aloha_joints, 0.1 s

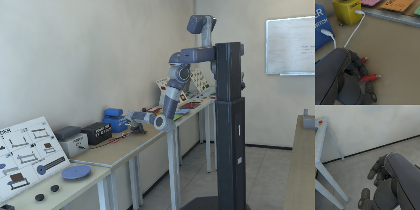R joints 67 30 18 91 12 -68 35, 263 -734 185, 68 -19 -71, -27 -96 0, 10, tips 17 29 106, 18 65 108, 6 43 74, -10 40 66, -21 39 59. L joints 70 26 -74 79 69 -63 -22, 470 164 -2, -19 -51 -84, -93 37 -1, 6, tips 18 -31 107, 18 -62 108, 6 -43 74, -10 -40 65, -21 -39 59. Torso joints 591. Base. Camera -1037 1552 610, 68 -70 -20, -72 -69 -7
[1.214, 0.460, -1.289, 1.377, 1.208, -1.097, -0.379, 0.07, 0.018, -0.031, 0.107, 0.018, -0.062, 0.108, 0.006, -0.043, 0.074, -0.010, -0.040, 0.065, -0.021, -0.039, 0.059, 1.175, 0.515, 0.312, 1.585, 0.218, -1.180, 0.604, 0.10, 0.017, 0.029, 0.106, 0.018, 0.065, 0.108, 0.006, 0.043, 0.074, -0.010, 0.040, 0.066, -0.021, 0.039, 0.059, 0.591, 0.000, 0.000, 0.000]

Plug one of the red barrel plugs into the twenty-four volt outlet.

[1.203, 0.466, -1.285, 1.362, 1.218, -1.098, -0.380, 0.01, 0.018, -0.034, 0.107, 0.019, -0.056, 0.108, 0.006, -0.043, 0.074, -0.011, -0.040, 0.066, -0.021, -0.039, 0.059, 1.174, 0.515, 0.312, 1.585, 0.216, -1.180, 0.605, 0.10, 0.017, 0.029, 0.106, 0.018, 0.065, 0.108, 0.006, 0.044, 0.074, -0.010, 0.040, 0.066, -0.021, 0.039, 0.060, 0.591, 0.000, 0.000, 0.000]
